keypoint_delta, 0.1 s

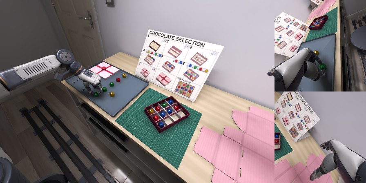R 420 211 245, 0 100 0, 27 0 96, 96, tips 15 -12 123, 21 106 124, 4 106 125, -13 107 122, -28 104 102. L -231 451 451, -1 100 0, -100 -1 6, 10, tips 15 -28 124, 15 -63 125, 7 -43 71, -10 -40 63, -21 -39 57. Base. Head 15 44. Camera 482, 0 70 72, 100 0 0

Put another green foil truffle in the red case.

R500500500 L516472493509500499489500501t501485496i502514496m500500498r500500498l501499497 B500500500
